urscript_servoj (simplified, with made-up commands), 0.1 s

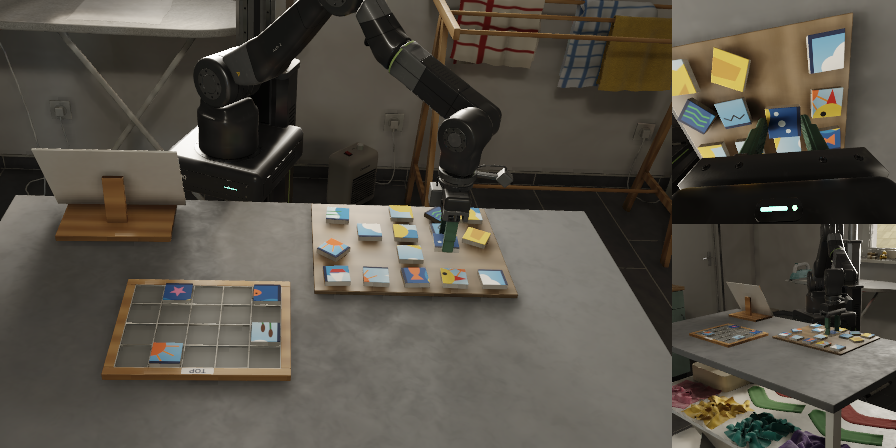R joints -72 56 56 0 68 -36, 325 594 58, 0 0 -100, 95 30 0, 47. Torso joints 456. Base. Camera 1543 731 862, -80 -24 -55, -32 94 6
servoj([-1.2511, 0.9694, 0.9745, -0.0011, 1.1913, -0.6291])
rq_move(145)
set_torso([0.456])
set_base([0.000, 0.000, 0.0000])

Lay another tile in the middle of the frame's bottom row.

servoj([-1.2029, 0.9162, 1.0301, -0.0018, 1.1903, -0.4369])
rq_move(157)
